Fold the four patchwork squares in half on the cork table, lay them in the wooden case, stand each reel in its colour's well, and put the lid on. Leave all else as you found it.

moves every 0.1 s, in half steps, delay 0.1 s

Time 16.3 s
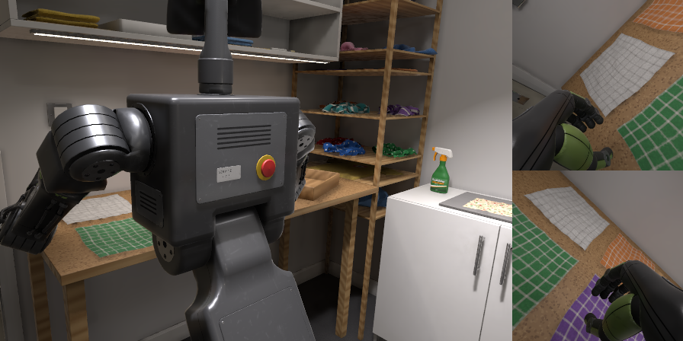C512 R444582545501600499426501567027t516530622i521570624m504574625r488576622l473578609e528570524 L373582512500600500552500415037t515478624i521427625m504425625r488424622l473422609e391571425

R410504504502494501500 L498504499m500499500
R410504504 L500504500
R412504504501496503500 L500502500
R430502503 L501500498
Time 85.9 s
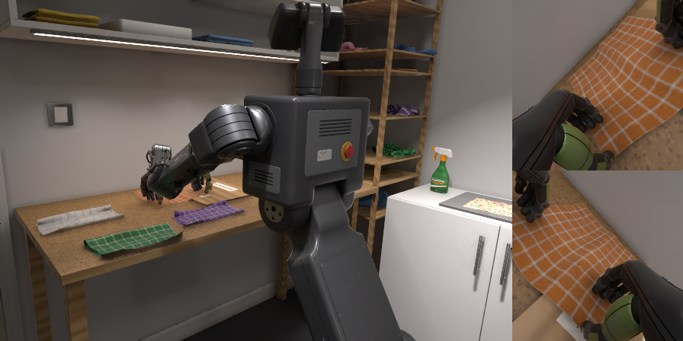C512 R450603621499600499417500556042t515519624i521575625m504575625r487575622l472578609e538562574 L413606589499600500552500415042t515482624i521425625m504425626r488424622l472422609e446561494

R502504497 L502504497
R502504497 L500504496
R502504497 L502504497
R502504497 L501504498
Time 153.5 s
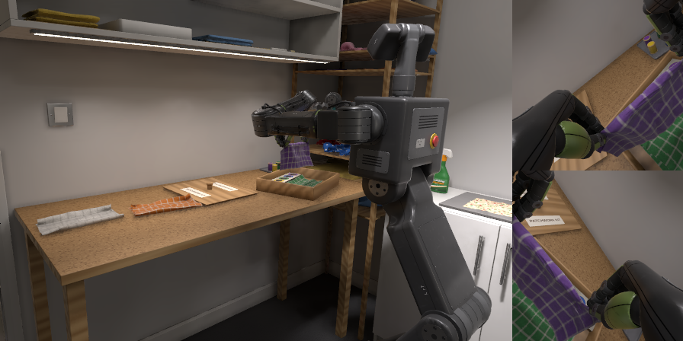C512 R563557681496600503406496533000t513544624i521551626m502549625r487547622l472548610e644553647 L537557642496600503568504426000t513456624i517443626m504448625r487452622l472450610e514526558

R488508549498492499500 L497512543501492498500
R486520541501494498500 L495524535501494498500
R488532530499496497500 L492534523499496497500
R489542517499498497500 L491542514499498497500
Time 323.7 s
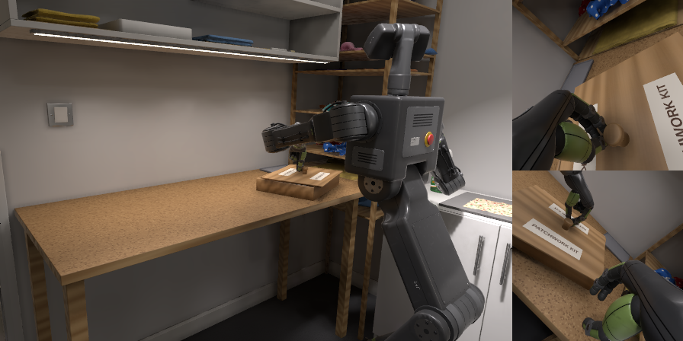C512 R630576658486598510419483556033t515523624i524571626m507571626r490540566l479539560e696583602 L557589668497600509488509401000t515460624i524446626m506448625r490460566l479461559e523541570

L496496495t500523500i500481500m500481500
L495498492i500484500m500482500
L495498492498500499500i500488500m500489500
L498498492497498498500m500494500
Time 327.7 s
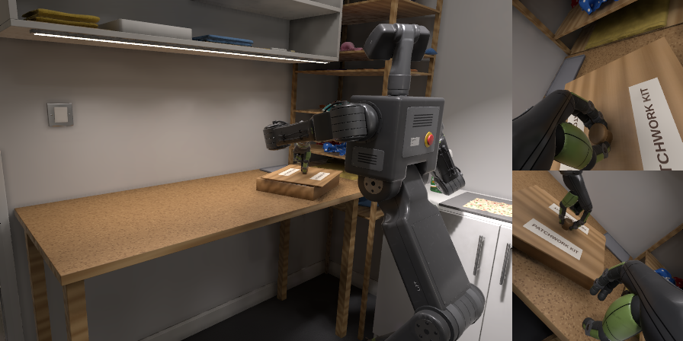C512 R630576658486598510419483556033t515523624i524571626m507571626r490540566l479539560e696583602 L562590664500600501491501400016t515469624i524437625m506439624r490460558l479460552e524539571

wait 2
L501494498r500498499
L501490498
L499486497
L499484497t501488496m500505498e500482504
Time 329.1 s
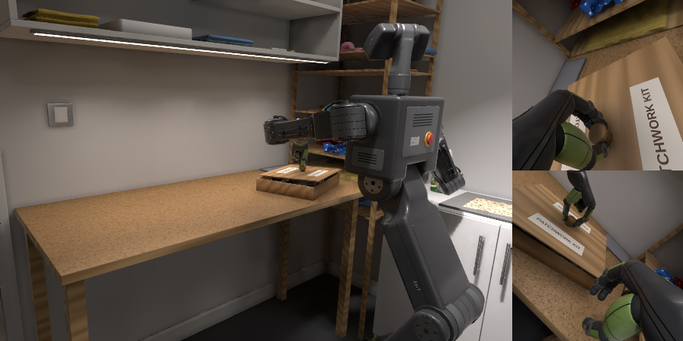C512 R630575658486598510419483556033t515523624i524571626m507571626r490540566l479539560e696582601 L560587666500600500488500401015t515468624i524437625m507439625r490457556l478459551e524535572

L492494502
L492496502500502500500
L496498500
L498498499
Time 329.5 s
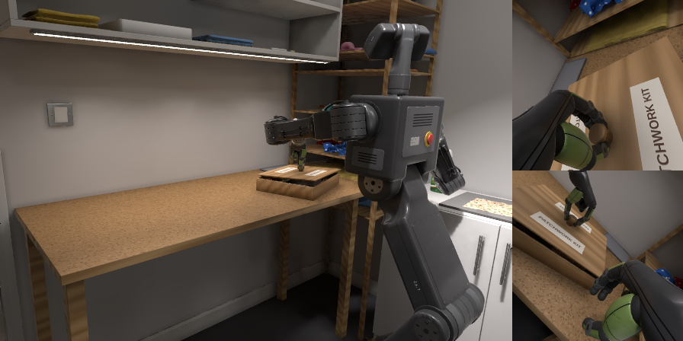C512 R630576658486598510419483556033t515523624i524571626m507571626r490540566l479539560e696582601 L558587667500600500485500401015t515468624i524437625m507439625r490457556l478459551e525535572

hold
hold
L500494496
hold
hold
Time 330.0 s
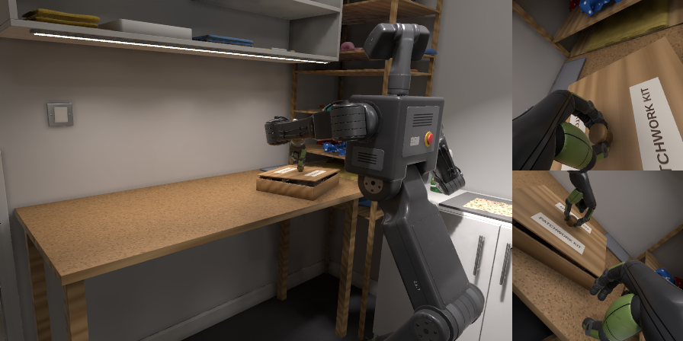C512 R630576658486598510419483556033t515523624i524571626m507571626r490540566l479539560e696582601 L558588667500600500485500401015t515468624i524437625m507439625r490457556l478459551e525535573

hold
L499496497502500501500
L499498497
L500498496503500502500
L500498496
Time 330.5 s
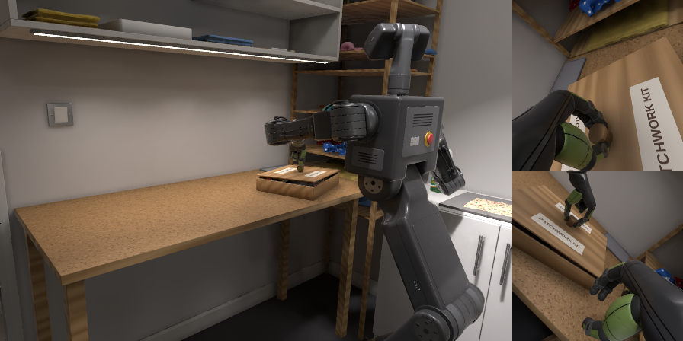C512 R630576658486598510419483556033t515523624i524571626m507571626r490540566l479539560e696582601 L558588668499600501485501401015t515468624i524437625m507439625r490457556l478459551e525536572

L499498494504500500500
hold
L500498496502502501500
L502498497502502501500
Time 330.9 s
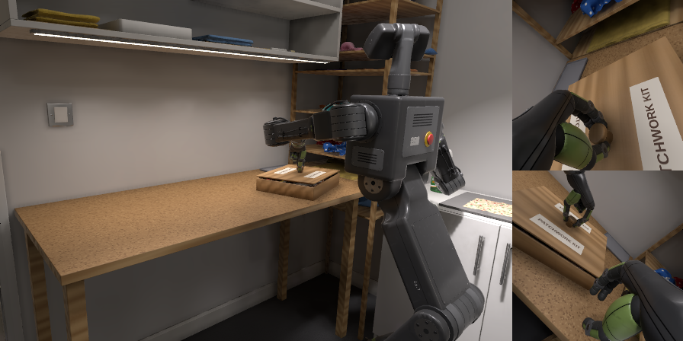C512 R630576658486598510419483556033t515523624i524571626m507571626r490540566l479539560e696582601 L557589667498600503485503401015t515468624i524437625m507439625r490457556l478459551e524536571

L502498497504500500500
L500498496
L499500494502500501500
L500500496
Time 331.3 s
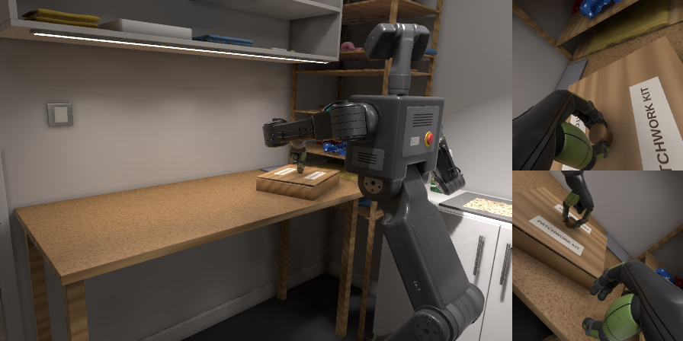C512 R630576658486598510419483556033t515523624i524571626m507571626r490540566l479539560e696582601 L558590667498600505485505401015t515468624i524437625m507439625r490457556l478459551e523537571

L499502497
L499502497
L499502497
L500504496
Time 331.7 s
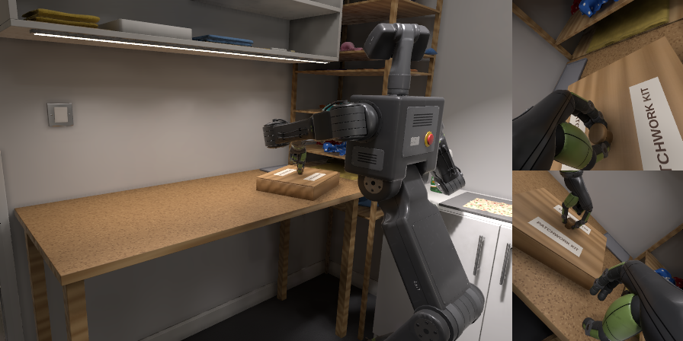C512 R630575658486598510419483556033t515523624i524571626m507571626r490540566l479539560e696582601 L558591667498600505484505401014t515468624i524438625m507439624r490457556l478459551e523538571

L500504496
Lt503485495i498510497m499507497
hold
L499494497500500500500
hold
L499496497
hold
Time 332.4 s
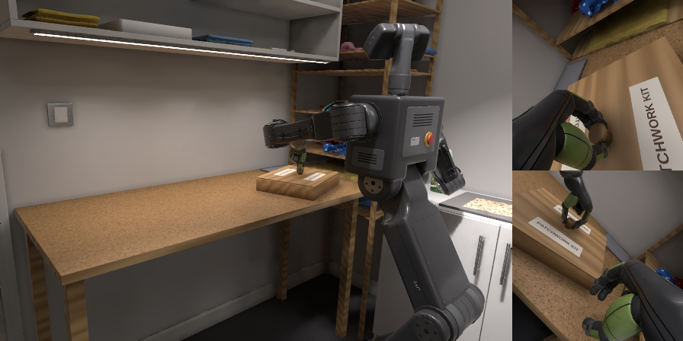C512 R630576658486598510419483556033t515523624i524571626m507571626r490540566l479539560e696582601 L558591667498600505484505401014t515468623i524438625m506440624r490457556l478459551e524538571

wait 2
L500498496
L499504497
L499508497
L500510496
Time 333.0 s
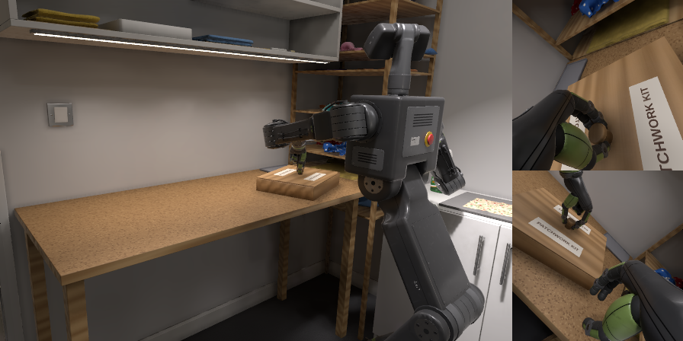C512 R630575658486598510419482556033t515523624i524571626m507571626r490540566l479539560e696582601 L558591667498600506484506401014t515468623i524438625m506440624r490457556l478459551e524538571

L499512497
L499514497
hold
L500512496
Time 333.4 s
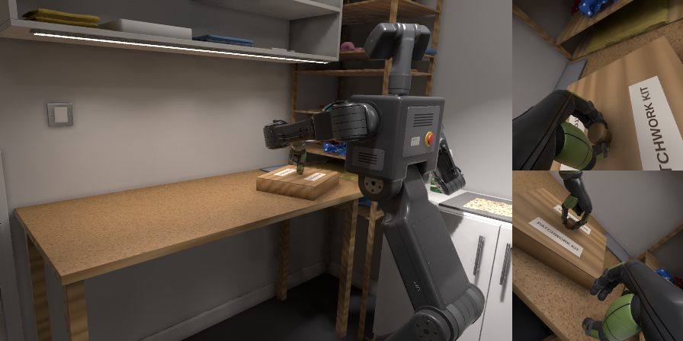C512 R630575658486598510419482556033t515523624i524571626m507571626r490540566l479539560e696582601 L558592667498600506484506401013t515468623i524438625m506441623r490457556l478459551e524539571

L500514496
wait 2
L500512496
L500514496
hold
L500516496
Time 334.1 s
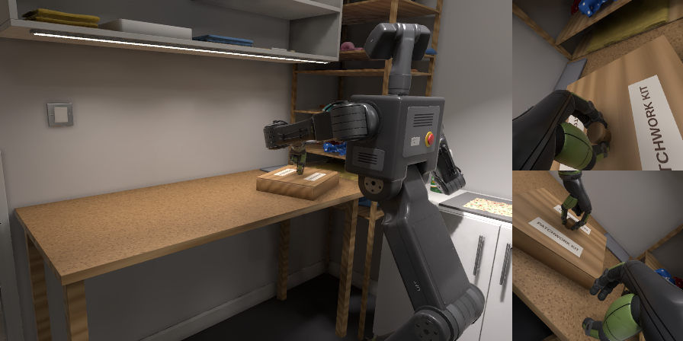C512 R630575658486598510419482556033t515523624i524571626m507571626r490540566l479539560e696582602 L558592667498600506484506401013t515467623i524438625m506441623r490457556l478459551e524539571

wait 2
L500518496
L500524496
L500528496i498511497m500504499
L500532496t502484495i498509497
L500534496
L499536497
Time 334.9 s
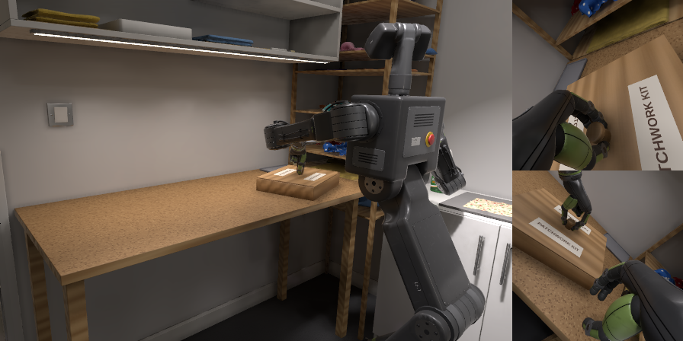C512 R630575657486598510419482556033t515523624i524571626m507571626r490540566l479539560e696582601 L558593667498600507484506401013t514467623i524438625m506440624r490457556l478459551e524539571

L499538497
hold
hold
hold
L498540496
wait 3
L499534497t501492498i499506499m500503499
L499528497t500499500i500501500m500501500
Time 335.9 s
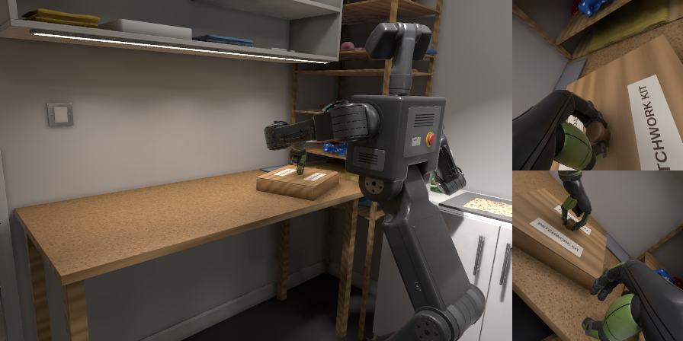C512 R630575657486598511419482556033t515523624i524571626m507571626r490540566l479539560e696582601 L558593667498600507484506401013t514466623i524437625m506440624r490457556l478459551e524539571

L499524497t500502500i500498500m500498500
L499520497t500504500i500496500m500496500
L499518497t500511501i500490500m500489500r500501502l500501501
L498516496t501525502i501478500m500481500r500503503l500501503
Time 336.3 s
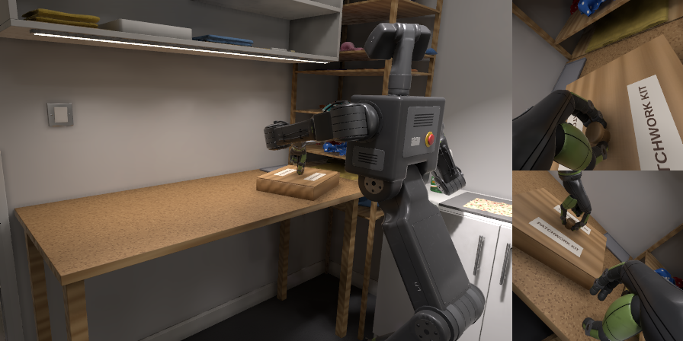C512 R630575658486598510419482556033t515523624i524571626m507571626r490540566l479539560e696582601 L558593667498600506484505401016t514468622i524436625m505437624r490457556l478459551e524539571

Lt502529502i500476500m501482501r500502506l501502506
L499514494t503531502i499482499r500500504
L498514492t503531501i499497500r500500503l500500503
L498512489t503527499i500504500r500500502l500500503
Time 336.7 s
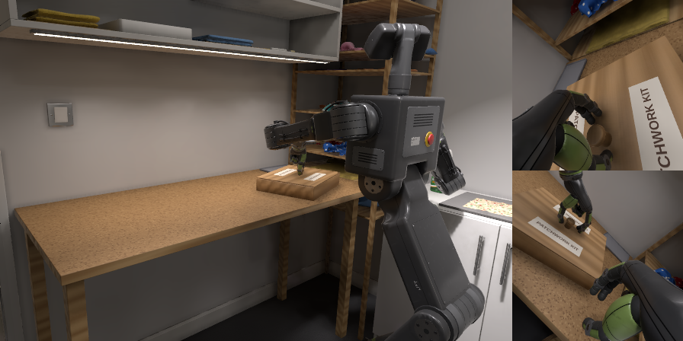C512 R630576658486598510419483556033t515523624i524571626m507571626r490540566l479539560e696582602 L558592668498600506484506401054t515484623i523412625m506418625r490459562l479461556e525539571

L498508489t502523499r500500502l500500502
L498498492t503515498r500500502
L499482494t502505500r500500502l500500501
L499466497t499491501l500500501
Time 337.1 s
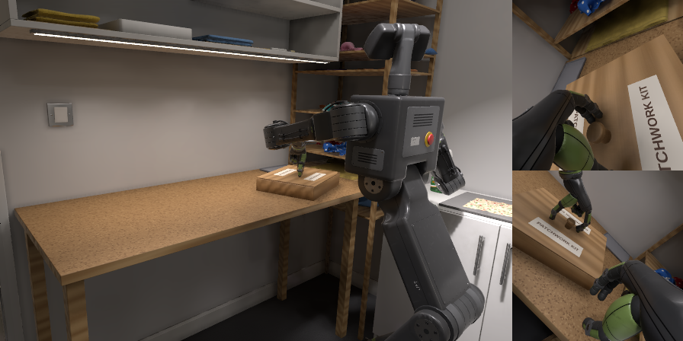C512 R630575658486598510419483556033t515523624i524571626m507571626r490540566l479539560e696582602 L558592667498600505484505401076t518508622i524417625m506417625r490459564l479461558e524539571

L502460497t497483502r500500502
L502460497t497484501r500501501
L499476497t498489500
L499490497t499495500
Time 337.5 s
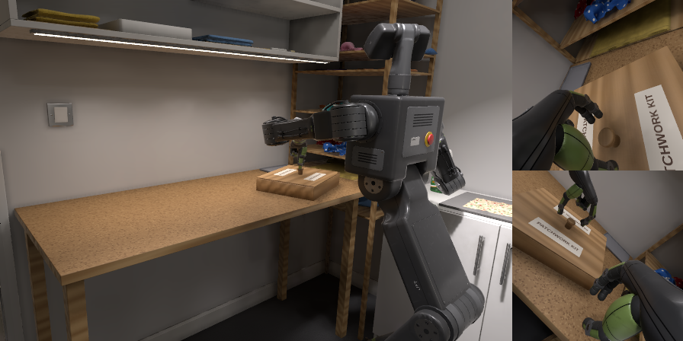C512 R630575658486598510419482556033t515523624i524571626m507571626r490540566l479539560e696582601 L558584667498600506484505401061t515493624i524417625m506417625r490460566l478461559e523536571

hold
hold
L498486480t500506500i500494500m500494500
L498472461t500518500i500482500m500482500
L497460441500498500500t501520499i500481500m500478500e456478468
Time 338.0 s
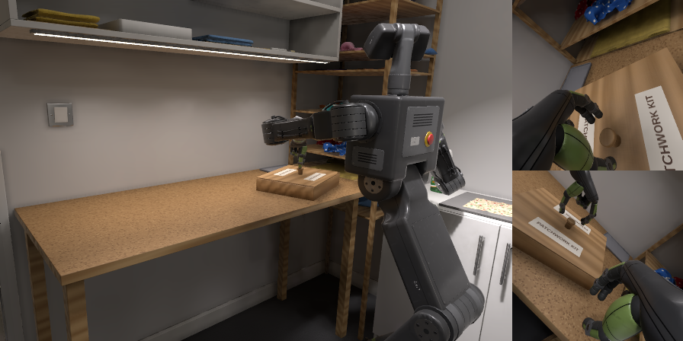C512 R630576658486598510419483556033t515523624i524571626m507571626r490540566l479539560e696582601 L558583666498600506484505401059t515490624i524416625m506416625r490460566l478461559e521535570

L495458426500496500500t500517499m500483500
L493468417498486499500i500495500
L493482413497476498500t500503499i500497499
L493490410497472498500
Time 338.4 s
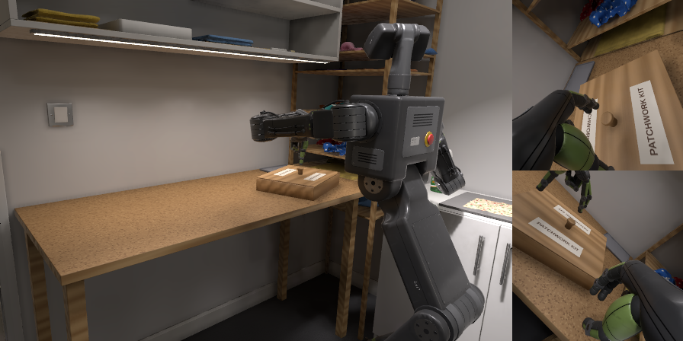C512 R630575658486598510419482556033t515523624i524571626m507571626r490540566l479539560e696582601 L557575651497600506490505401096t515512623i524396625m506394626r490460566l478461559e511531561

L494492409497472498500
L494494409497472498500
L491494409497472498500e474496462
L491494409497474498500e477492464
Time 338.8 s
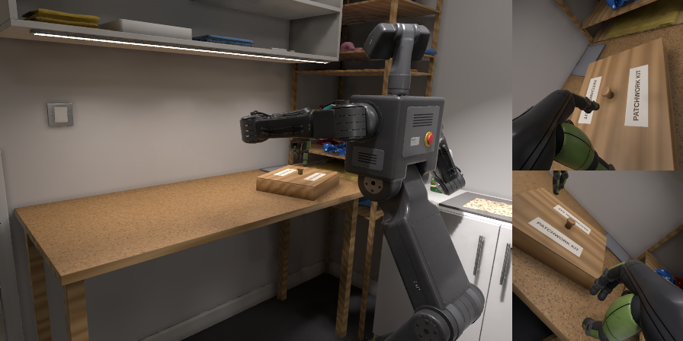C512 R630575658486598510419483556033t515523624i524571626m507571626r490540566l479539560e696582601 L555573632498600504511504401096t515512623i524398626m506394626r490460566l478461559e503531552

L491494409497474498500
L491494409497472498500
L491494409497472498500
L493494410497472498500
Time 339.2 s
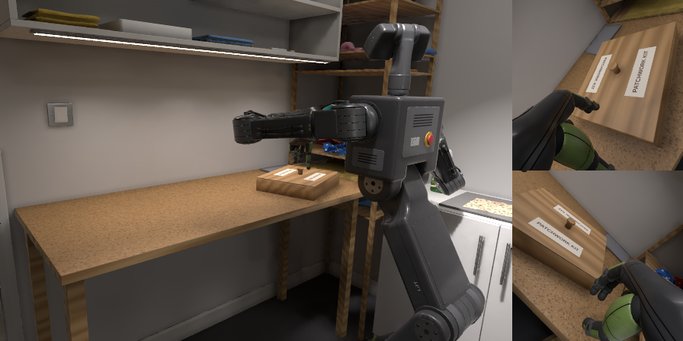C512 R630575658486598510419483556033t515523624i524571626m507571626r490540566l479539560e696583602 L553572613499600502531503405096t515512623i524398626m506394626r490460566l478461559e498531543

L493494413497474498500
L494494430496478500500
L495496452497484501500
L498498473
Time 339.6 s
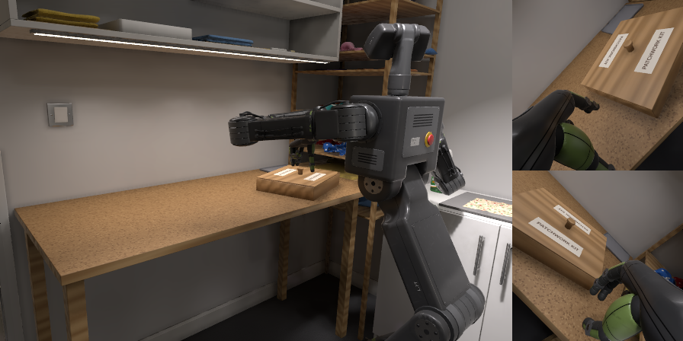C512 R630575658486598510419483556033t515523624i524571626m507571626r490540566l479539560e696583602 L551571595500600501548501412096t515512623i524398626m506394626r490460566l478461559e496531537

L499500490498498499500
hold
hold
hold
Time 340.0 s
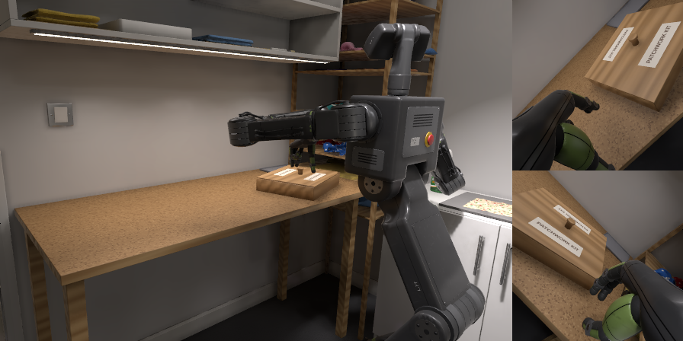C512 R630575658486598510419483556033t515523624i524571626m507571626r490540566l479539560e696583602 L551571592500600500551500414096t515512623i524398626m506394626r490460566l478461559e495532536

hold
hold
hold
hold
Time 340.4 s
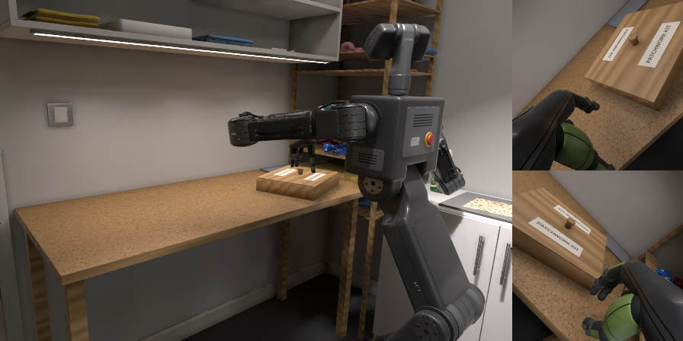C512 R630575658486598510419483556033t515523624i524571626m507571626r490540566l479539560e696583602 L551571592500600500551500414096t515512623i524398626m506394626r490460566l478461559e495531537

hold
hold
hold
hold
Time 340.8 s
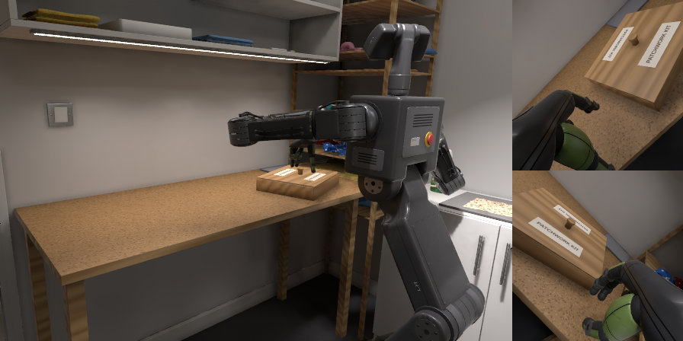C512 R630575658486598510419483556033t515523624i524571626m507571626r490540566l479539560e696583602 L551571592500600500551500414096t515512623i524398626m506394626r490460566l478461559e495531537

done
